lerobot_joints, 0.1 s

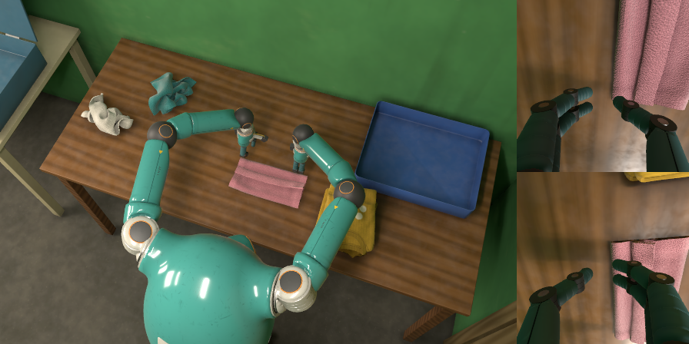R joints 103 39 -92 69 -84 71 52, 594 -98 76, 7 0 -100, -100 0 -7, 26, tips 0 -22 146, 12 21 147, -12 21 146. L joints 108 40 -102 71 -76 65 -130, 593 117 74, 7 1 -100, -100 0 -7, 27, tips 0 23 145, 12 -22 147, -12 -21 146. Torso joints 452. Base. Camera -292 -304 1775, 42 18 -89, 34 -94 -3
{"right_j1.pos": 103.0, "right_j2.pos": 38.7, "right_j3.pos": -92.3, "right_j4.pos": 69.2, "right_j5.pos": -83.5, "right_j6.pos": 70.7, "right_j7.pos": 51.8, "right_grip.pos": 21, "right_thumb_x.pos": 0.0, "right_thumb_y.pos": -22.3, "right_thumb_z.pos": 145.6, "right_index_x.pos": 11.5, "right_index_y.pos": 20.9, "right_index_z.pos": 146.5, "right_middle_x.pos": -11.5, "right_middle_y.pos": 21.1, "right_middle_z.pos": 146.4, "left_j1.pos": 107.7, "left_j2.pos": 40.2, "left_j3.pos": -102.2, "left_j4.pos": 70.6, "left_j5.pos": -76.3, "left_j6.pos": 65.2, "left_j7.pos": -130.4, "left_grip.pos": 21, "left_thumb_x.pos": 0.0, "left_thumb_y.pos": 22.6, "left_thumb_z.pos": 145.4, "left_index_x.pos": 11.5, "left_index_y.pos": -21.8, "left_index_z.pos": 146.7, "left_middle_x.pos": -11.5, "left_middle_y.pos": -21.4, "left_middle_z.pos": 146.5, "t1.pos": 451.8, "forward.pos": 0.0, "left.pos": 0.0, "turn_left.pos": 0.0}

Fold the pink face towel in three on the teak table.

{"right_j1.pos": 103.4, "right_j2.pos": 41.3, "right_j3.pos": -93.4, "right_j4.pos": 79.1, "right_j5.pos": -86.1, "right_j6.pos": 69.1, "right_j7.pos": 59.5, "right_grip.pos": 10, "right_thumb_x.pos": 0.0, "right_thumb_y.pos": -11.3, "right_thumb_z.pos": 141.6, "right_index_x.pos": 11.5, "right_index_y.pos": 12.9, "right_index_z.pos": 144.5, "right_middle_x.pos": -11.5, "right_middle_y.pos": 13.1, "right_middle_z.pos": 144.4, "left_j1.pos": 108.9, "left_j2.pos": 43.0, "left_j3.pos": -103.6, "left_j4.pos": 81.1, "left_j5.pos": -79.7, "left_j6.pos": 62.5, "left_j7.pos": -122.1, "left_grip.pos": 18, "left_thumb_x.pos": 0.0, "left_thumb_y.pos": 21.6, "left_thumb_z.pos": 145.4, "left_index_x.pos": 11.5, "left_index_y.pos": -20.8, "left_index_z.pos": 146.7, "left_middle_x.pos": -11.5, "left_middle_y.pos": -20.4, "left_middle_z.pos": 146.4, "t1.pos": 451.9, "forward.pos": 0.0, "left.pos": 0.1, "turn_left.pos": 0.0}
